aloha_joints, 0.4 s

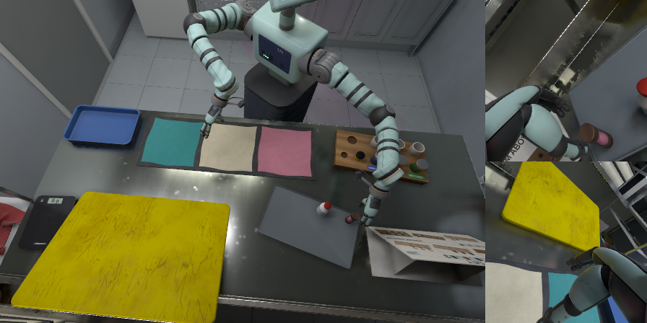R joints 117 28 -90 83 -131 86 -120, 557 63 194, 0 0 -100, 100 0 0, 81, tips 13 -10 103, 18 89 104, 3 90 105. L joints 0 81 24 73 92 -78 32, 417 709 126, -1 0 -100, -86 -51 1, 50, tips 13 -8 104, 17 -71 106, 3 -70 105. Torso joints 229. Base. Camera 906 530 1055, -33 -29 -90, -68 73 1
[0.003, 1.410, 0.422, 1.266, 1.609, -1.359, 0.557, 0.62, 0.013, -0.008, 0.104, 0.017, -0.071, 0.106, 0.003, -0.070, 0.105, 2.036, 0.491, -1.568, 1.452, -2.279, 1.508, -2.100, 1.00, 0.013, -0.010, 0.103, 0.018, 0.089, 0.104, 0.003, 0.090, 0.105, 0.229, 0.000, 0.000, 0.000]

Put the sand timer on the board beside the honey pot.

[0.000, 1.393, 0.415, 1.271, 1.589, -1.338, 0.550, 0.63, 0.013, -0.008, 0.104, 0.018, -0.071, 0.106, 0.003, -0.071, 0.105, 2.035, 0.491, -1.568, 1.450, -2.278, 1.508, -2.101, 1.00, 0.013, -0.010, 0.103, 0.018, 0.089, 0.104, 0.003, 0.090, 0.105, 0.229, 0.000, 0.000, 0.000]
